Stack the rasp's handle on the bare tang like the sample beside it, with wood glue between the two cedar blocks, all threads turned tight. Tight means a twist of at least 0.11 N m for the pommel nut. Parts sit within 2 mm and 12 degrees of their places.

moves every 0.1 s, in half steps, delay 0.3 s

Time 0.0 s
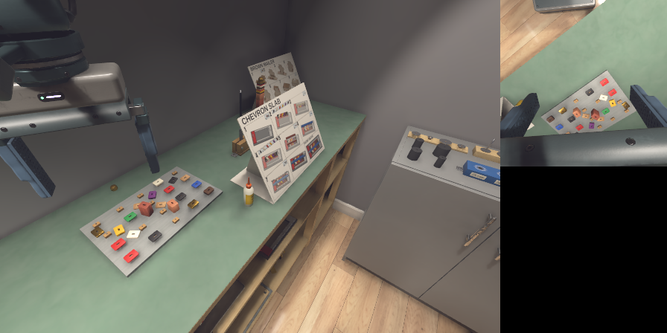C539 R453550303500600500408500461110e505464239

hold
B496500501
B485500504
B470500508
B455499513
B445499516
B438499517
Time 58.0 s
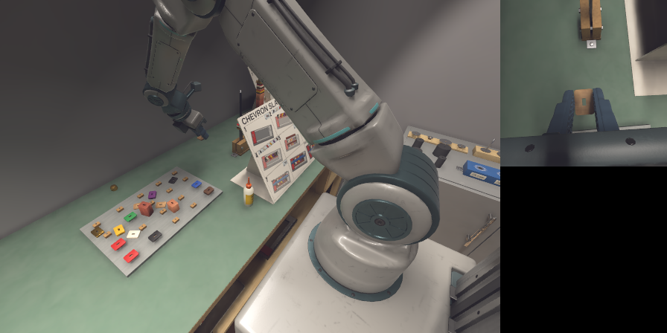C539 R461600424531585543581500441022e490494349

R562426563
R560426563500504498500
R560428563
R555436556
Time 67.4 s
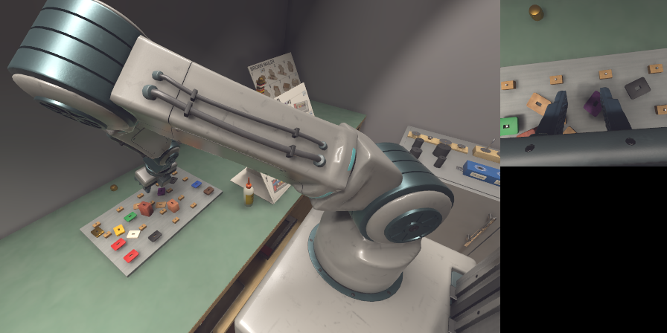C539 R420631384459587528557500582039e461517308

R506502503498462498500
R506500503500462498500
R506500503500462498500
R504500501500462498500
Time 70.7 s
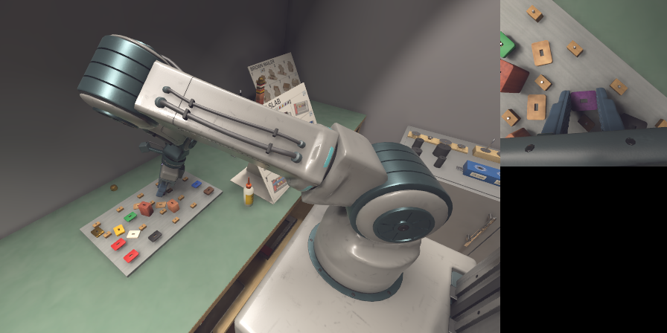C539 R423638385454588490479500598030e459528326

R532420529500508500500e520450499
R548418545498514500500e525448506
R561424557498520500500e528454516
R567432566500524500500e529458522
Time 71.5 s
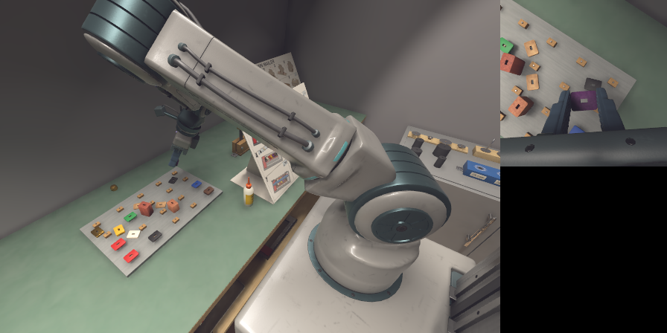C539 R437614399453588497496501600030e466512328

R573440571502528498500
R573440571502530500500e525478524
R573440569500530500500e523482523
R573440569500530500500e522484527
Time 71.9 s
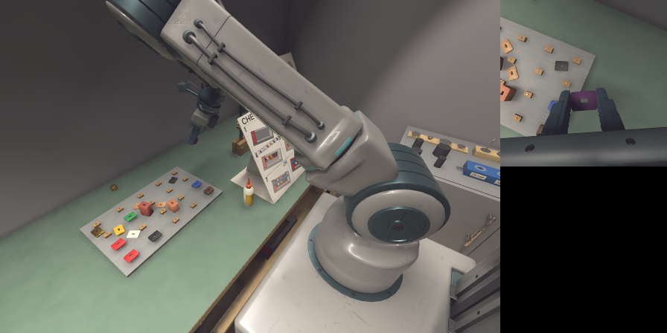C539 R452601413454588506515501599030e472506333

R573440569500528500500e524486530
R573440569500528500500
R573440569500528500500
R573440571502526500500
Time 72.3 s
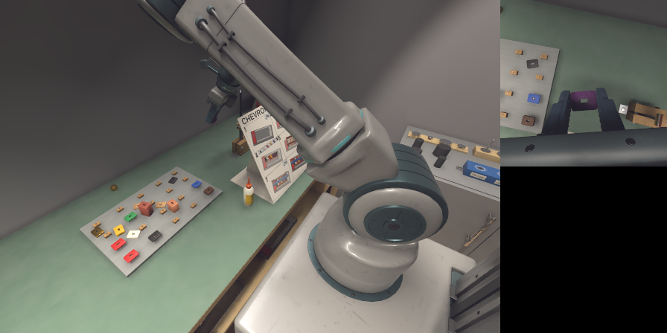C539 R467589428456588516535500594030e477501339

R573442569502524500500
R566448562500520500500e523502538
R555460552500516500500
R537484538500510498500
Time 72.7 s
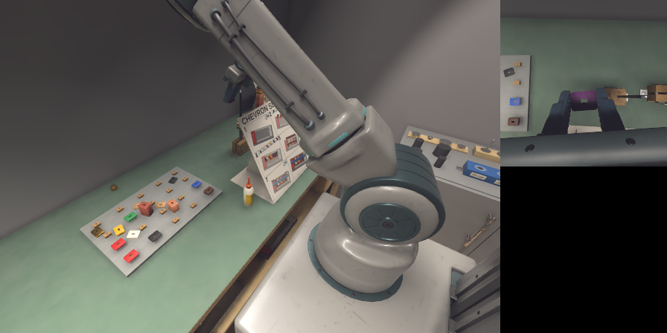C539 R482577442460588525552500585030e483499346

R521502521
R507510507
R502506502
hold
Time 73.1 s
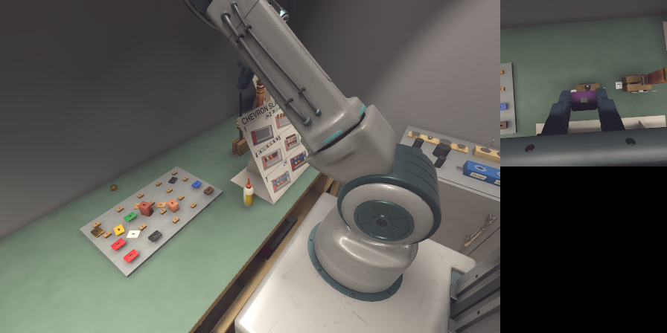C539 R492571452463588528560500580030e487500354

hold
R491500507
R482502514
R480506515
R484510512
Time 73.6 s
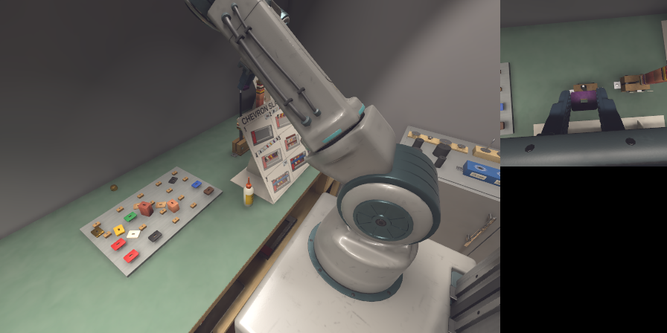C539 R492572453463588529560500580030e487500354

R493512505
R498514502
R500516500
R500516500
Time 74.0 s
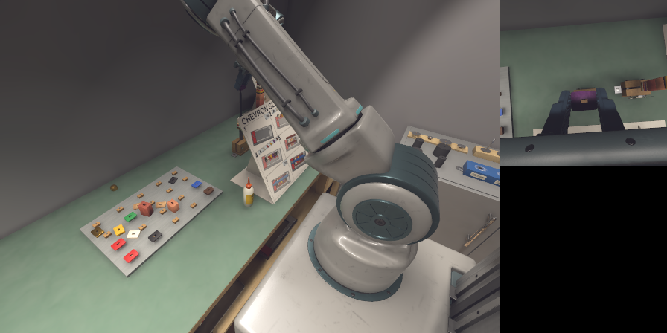C539 R489573455463588529560500580030e487502356

R500512500
hold
hold
hold
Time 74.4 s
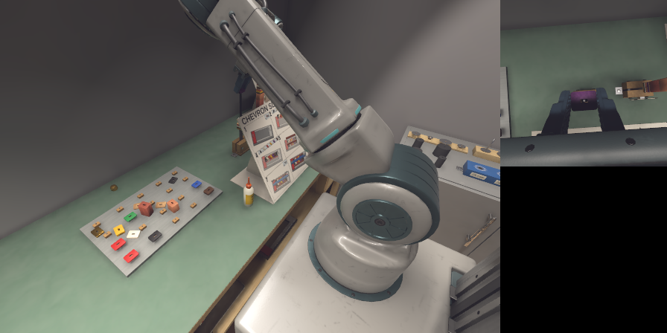C539 R489576455463588529560500580030e486504356

R500514500
R500534500
R500558500e488526512
R500574502e487534518
R500584500e487538520
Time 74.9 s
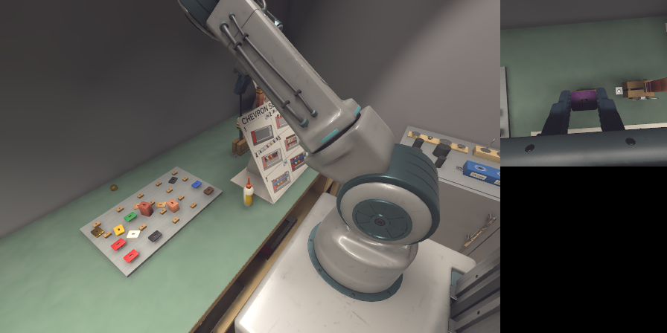C539 R489577455463588529560500580030e486504357

R500584500e489538521
R500572500e491536519
R502560500e494530515
R500542500e496522512
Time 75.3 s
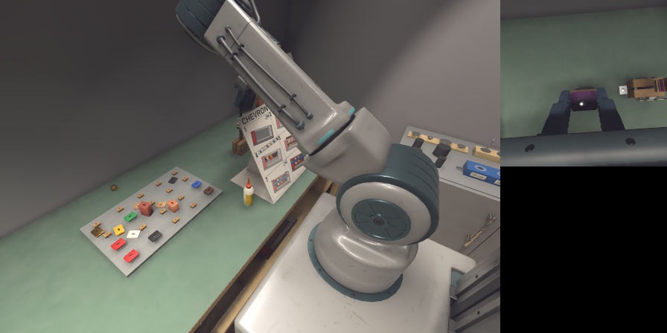C539 R489591455463588529560500580030e484510360

R500530500e497514508
R500518500e497510506
R500512500
R500506500
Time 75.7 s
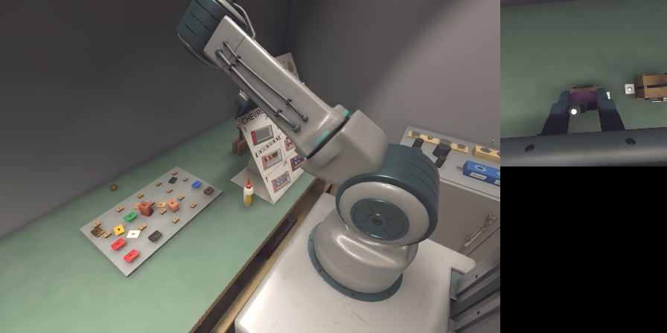C539 R489605455463588529561500580030e482517364

hold
hold
R500500500500500500510
R500500500500500500509
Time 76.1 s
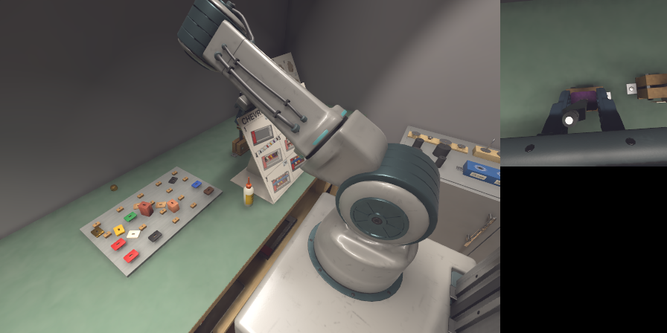C539 R489607455463588529560500580030e482518364

hold
hold
R500490500
R500474500
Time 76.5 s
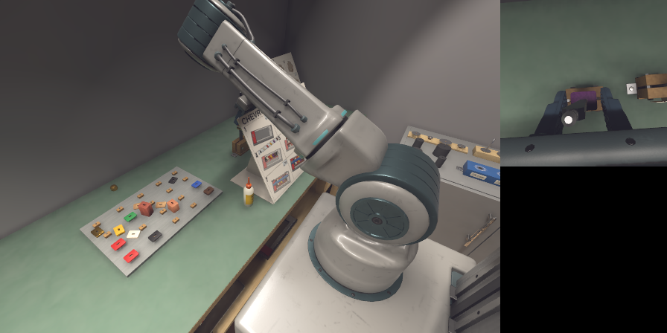C539 R489607455463588529560500580039e482518364

R500448500
R500422500
R500402500
R502392498e512454473
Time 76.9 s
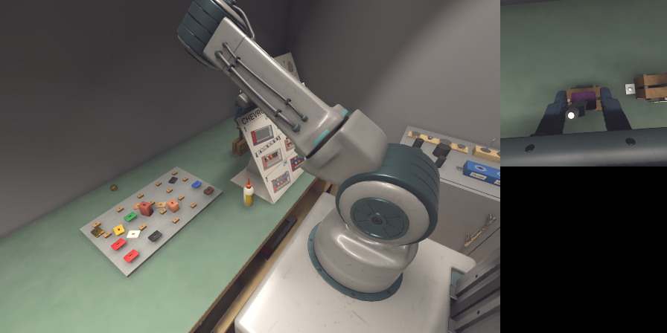C539 R489604456463588529561500580039e482517364

R502392498e512458473
R501398496e514462476
R510414487497500495500
R520434473491500489500
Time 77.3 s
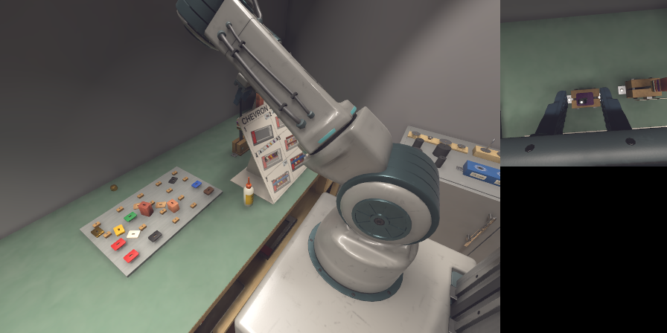C539 R489581455463588529560499580039e485506357

R531462454484500482500
R541486439479500475500
R550502430478500473500
R555508425478500473500e479504475
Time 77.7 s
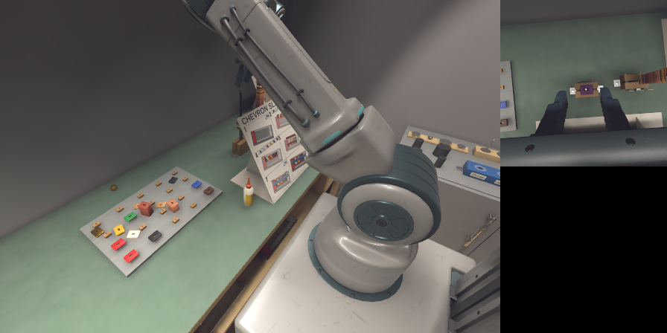C539 R493567450469592524560500580039e487500352

R548508432483500479500
R536508448490500486500
R523506469
hold
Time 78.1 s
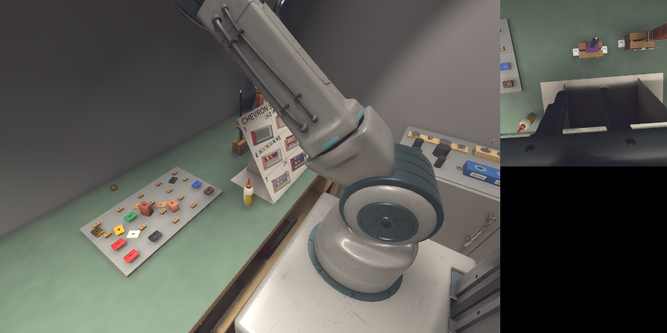C539 R502567438485598512560500580039e484499348

hold
hold
hold
R487506490500498502500
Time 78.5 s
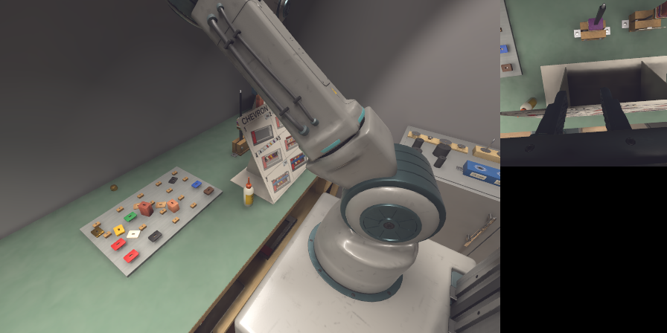C539 R506568432489599509560500580039e483498345

R473516480502494502500
R451528463503490505500
R436538451503486505500e475498448
R426544441503482506500e474498440
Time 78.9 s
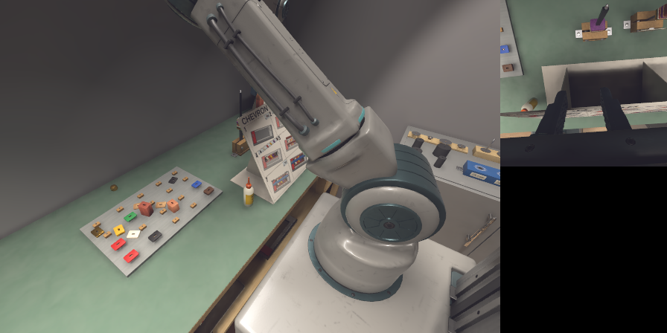C539 R504569431488599509560500580039e483498344

R420548440505480507489e478498440
R418548438505478509500e484496441
R420546438505478509500e487498446
R420546438503478510500e489498450
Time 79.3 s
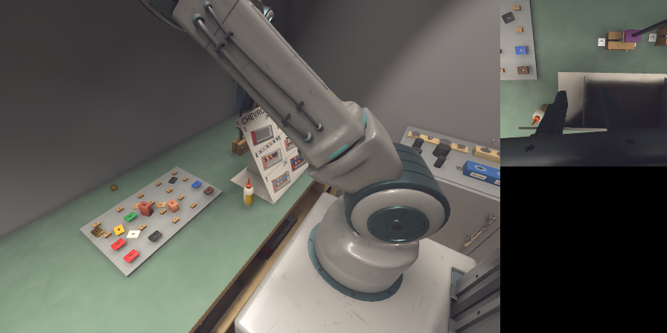C539 R491577421483598510551500586039e479498334

R418548438503476510500e490500456
R418548438503476510500e489502460
R418548438503476510500e491504462
R420548438503476510500e491508466
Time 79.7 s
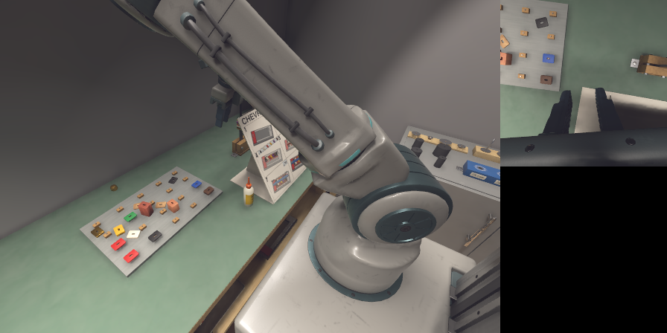C539 R474587408475596510537500593028e476497323

R420550438503476510500e488512472
R422554438503476510500e483516475
R422556438501476510500e480522481
R423558443501478510500e480528485
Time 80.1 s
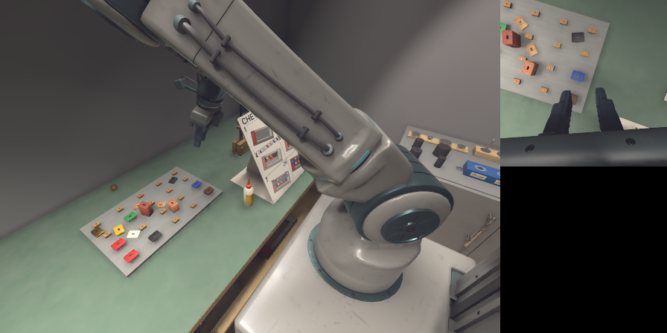C539 R456598393466594506518500598028e473499314

R425562445500478512500e478534487
R429566446501480510500e473540490
R433572448499480510500e471546494
R444576456499482508500e468556499
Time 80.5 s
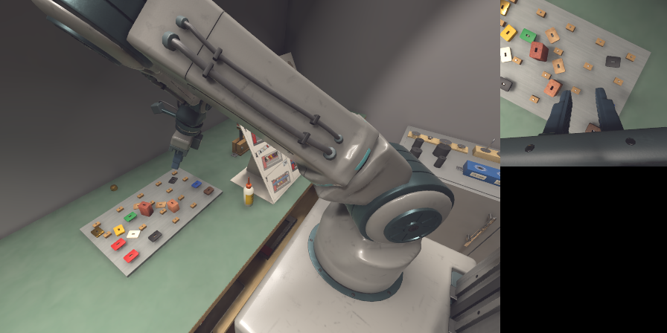C539 R440610381459591500502500600028e469505310

R458578468499484508500
R474562482
R489544492
R498522498
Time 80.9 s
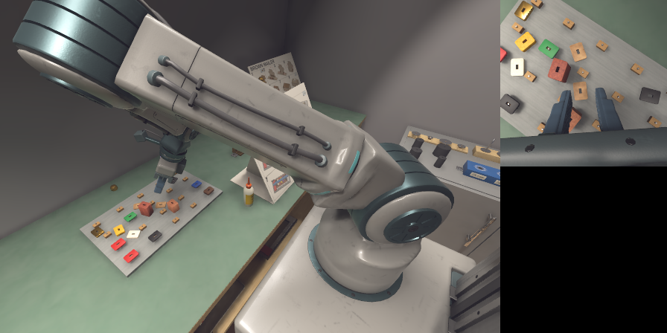C539 R428626372454589494489501599028e462515310

hold
hold
hold
hold
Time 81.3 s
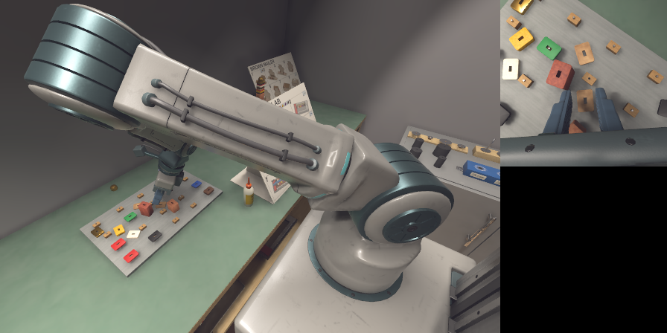C539 R427632371453588494488501599028e460520311

R500514500500498500500
R502526500
R502530500
R502524502
R502518500
R500510500
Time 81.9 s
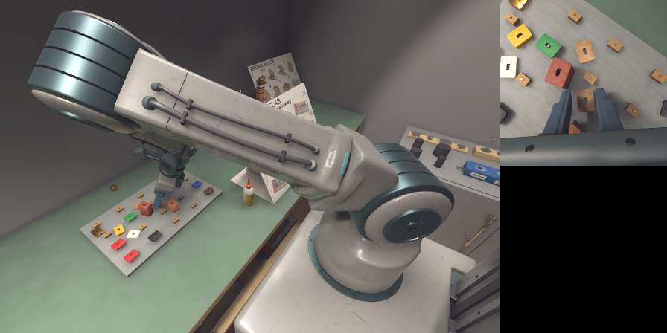C539 R427634371453588493487501599028e460521312

R500504500
hold
R500500500500500500488
R500500500
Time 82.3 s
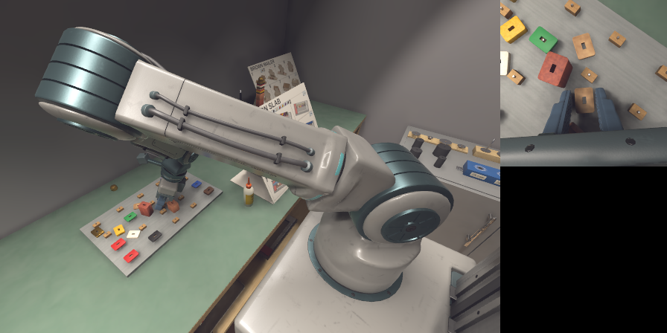C539 R427638371453588493487501599028e459524313

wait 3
R500500500500500500490
hold
hold
R502482500
R502460500
R505432507500498500500e518456488
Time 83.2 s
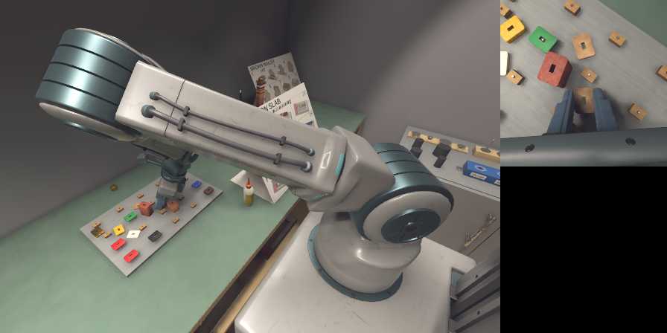C539 R427638371453588493487501599022e459524313

R510412514500496500500
R517398523500490500500
R522392527500486500500
R526394532500484500500e537440513
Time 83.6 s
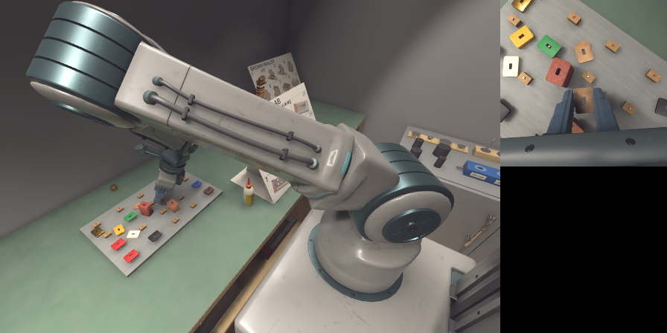C539 R428629372453588493486501599022e461519311

R526396534500484500500e535448513
R527398536500482500500e536454517
R529398538500482500500e537456523
R533400541498482500500e535460527
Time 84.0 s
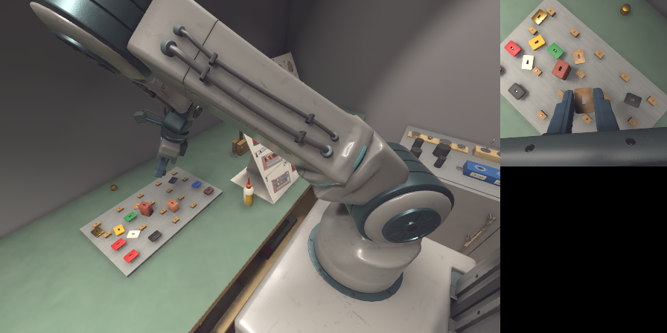C539 R432607377454588489477500597022e468506313

R536402545498482500500e532466533
R541410554500480500500
R546418561500480500500
R551428566500480500500
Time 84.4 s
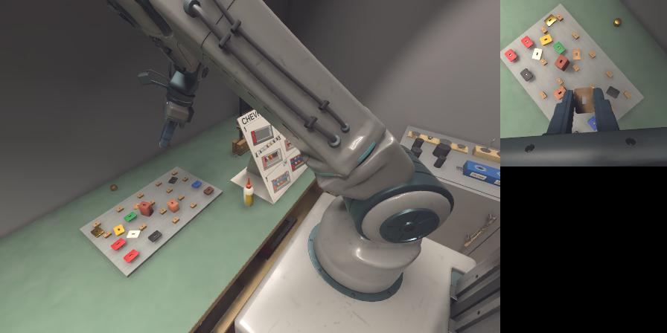C539 R438586386456588483465500594022e475496317

R556440573500480500500
R560456579500480500500e517512577
R563472586500480500500e514524585
R566486590500480500500e517532593
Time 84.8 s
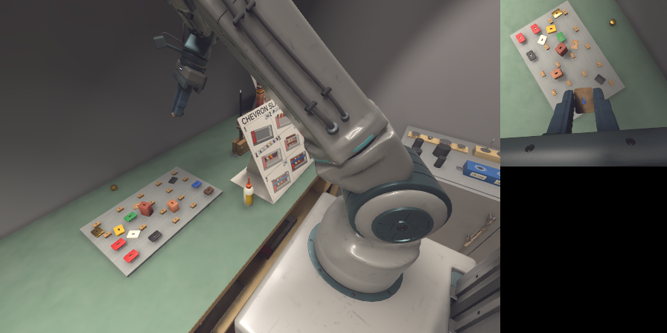C539 R450569400459588476450500587022e483492330

R568494590500480500500e525536596
R568500590500480500500e529540597
R568504590500482500500e535544596
R568506590500482500500e545548597
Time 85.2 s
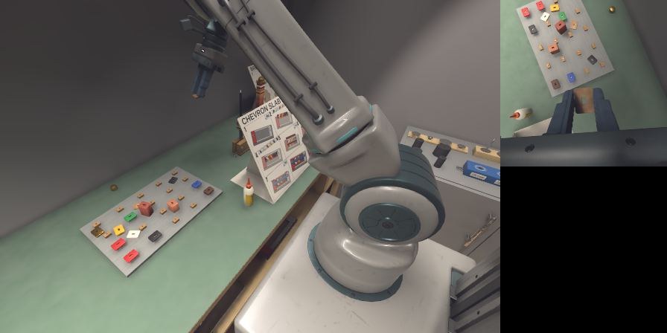C539 R461564416462588471440500580022e485496344

R568508590500482500500e563546598
R568508588500482500500e575548597
R568510588502484500500e586552595
R563516586502486502500e588570593
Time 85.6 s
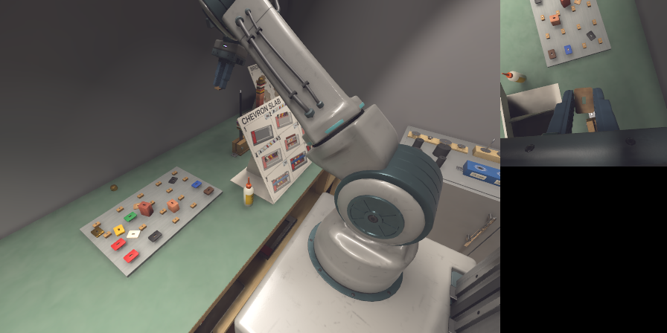C539 R475565435467588466430501571022e492505364

R556520577502488502500
R539526552500492500500
R520526527500496500500
R505516509
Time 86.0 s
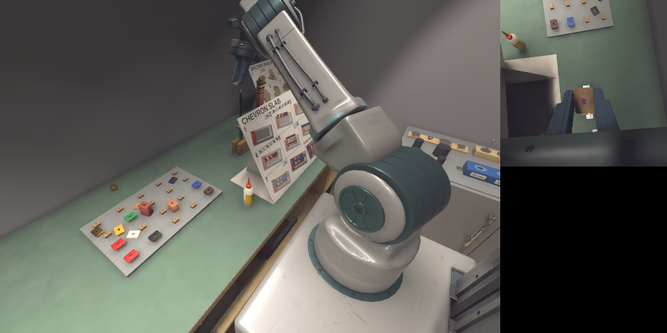C539 R488568453470588463422500563022e509516384

hold
hold
R500500500
R498500498
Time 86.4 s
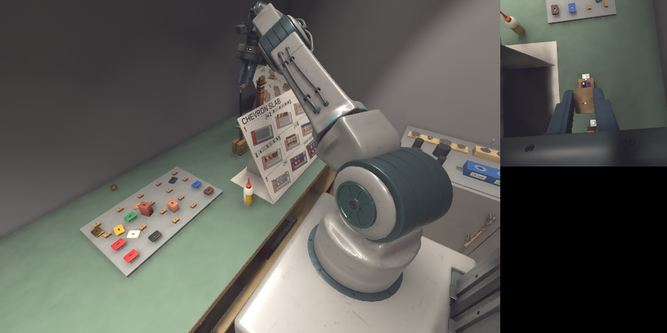C539 R492572458471588462420500561022e518527393

R491500491
R485502480
R483504477
R486508482
R493512491
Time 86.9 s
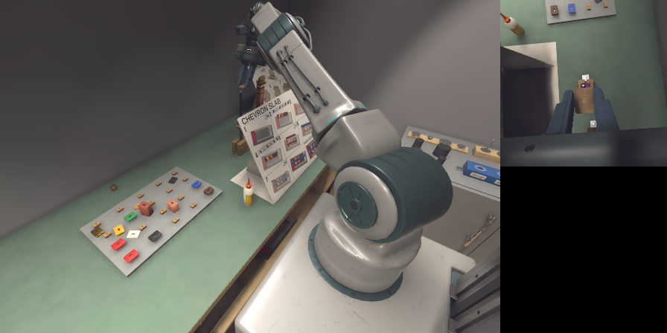C539 R491572457471588462421500561022e517526392

R496516497
R500518500
R500518500
hold
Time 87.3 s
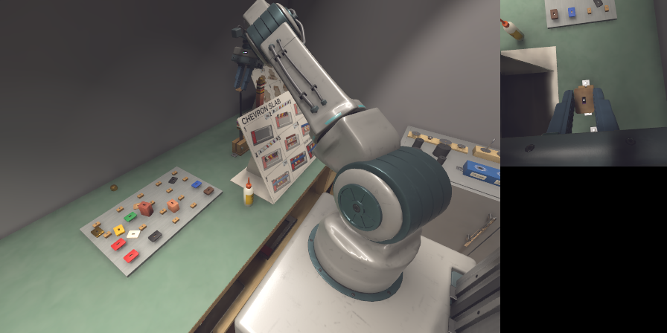C539 R489574454471588462420500561022e511522388

R500504500
hold
hold
R500514500
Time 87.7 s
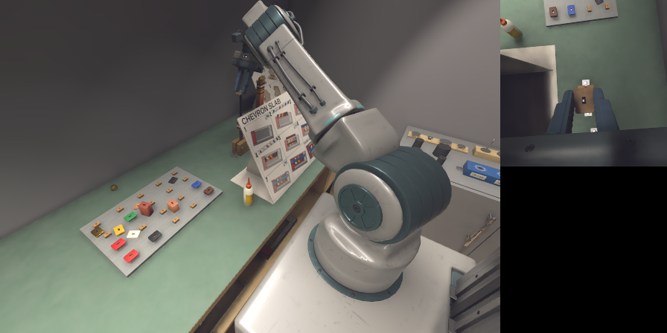C539 R489577454471588462420500561022e510523388

R500530500
R500554500
R500570500
R500580500
R500578500
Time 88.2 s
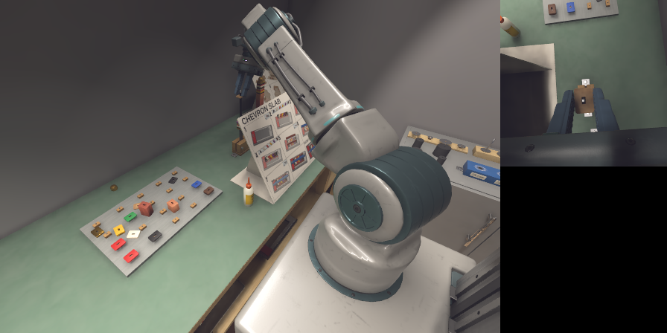C539 R489581454471588462420500561022e510524388

R500568500
R500556500
R500540500
R500526500
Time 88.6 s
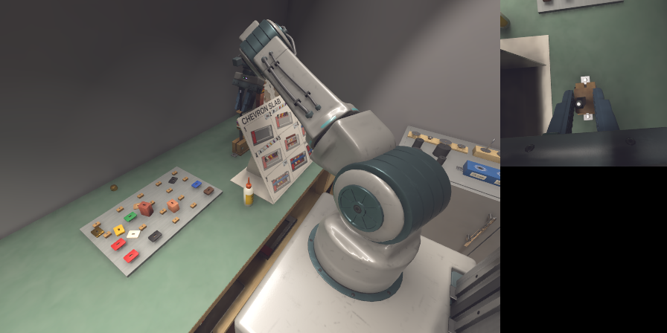C539 R489597454471588462420500561022e507529389

R500516502
R500510500
R500506500
hold
